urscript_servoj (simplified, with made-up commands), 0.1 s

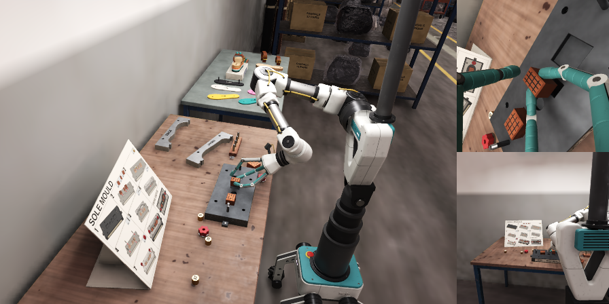R joints 107 11 -107 126 -133 101 124, 508 16 77, 78 -9 -62, -62 8 -78, 28, tips 0 -26 199, 15 7 200, -17 7 201. Torso joints 282. Base. Camera 527 1080 900, 2 -84 -55, -100 -6 7
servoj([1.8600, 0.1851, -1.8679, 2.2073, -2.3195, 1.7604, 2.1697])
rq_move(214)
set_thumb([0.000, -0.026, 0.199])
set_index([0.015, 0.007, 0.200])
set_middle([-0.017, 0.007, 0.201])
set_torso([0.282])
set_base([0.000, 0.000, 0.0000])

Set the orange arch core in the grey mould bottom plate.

servoj([1.8448, 0.1878, -1.8929, 2.2292, -2.3717, 1.7565, 2.1911])
rq_move(235)
set_index([-0.005, 0.003, 0.193])
set_middle([0.003, 0.003, 0.194])
set_base([0.000, 0.000, 0.0002])
